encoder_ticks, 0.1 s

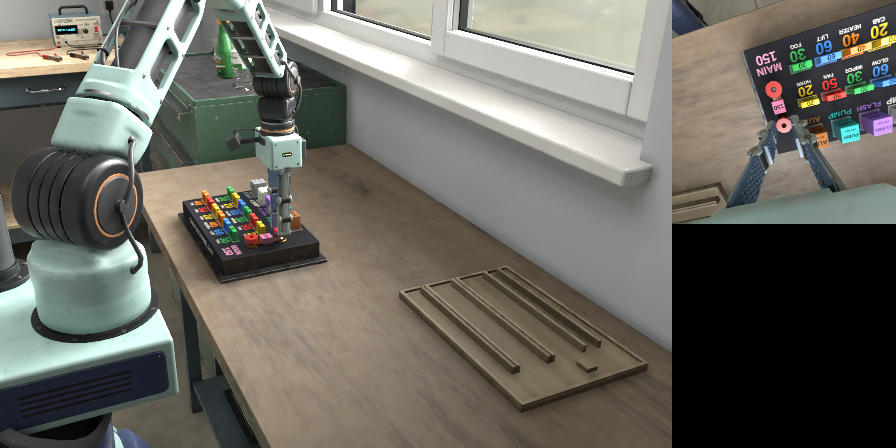R joints -42 42 4 92 -4 46 49, 411 383 88, 0 0 -100, 1 100 0, 25. Torso joints 370. Base. Camera -15 -785 645, 39 82 -41, 91 -42 0
1570,2530,2098,3096,2002,2570,2603,25,370,0,0,2048

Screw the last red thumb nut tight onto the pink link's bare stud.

1559,2531,2082,3096,2017,2568,2654,21,370,0,0,2048
